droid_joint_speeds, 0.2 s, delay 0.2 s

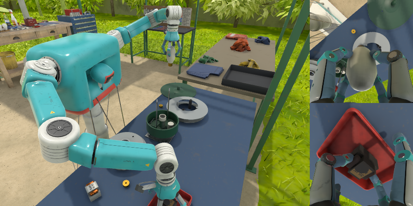R joints 64 53 -71 65 79 -71 -48, 577 -382 57, 11 -4 -99, 27 96 -1, 46, tips 0 -28 122, 76 0 122, 0 32 123, -76 0 122. L joints 98 79 -70 110 -67 99 143, 402 299 372, 0 0 -100, 4 100 0, 45, tips 0 29 122, 29 0 122, 0 -29 122, -29 0 122. Torso joints 445. Base. Camera 629 -704 679, -26 80 -54, 95 31 1

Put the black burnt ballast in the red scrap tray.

[-0.01, -0.01, 0.00, -0.02, 0.00, 0.01, -0.01, 0.75, 0.000, 0.000, 0.000, 0.000, 0.000, 0.000, 0.000, 0.000, 0.000, 0.000, 0.000, 0.000, 0.00, 0.00, 0.00, 0.00, 0.00, 0.00, 0.00, 0.76, 0.000, 0.000, 0.000, 0.000, 0.000, 0.000, 0.000, 0.000, 0.000, 0.000, 0.000, 0.000, 0.000, 0.000, 0.000, 0.00]
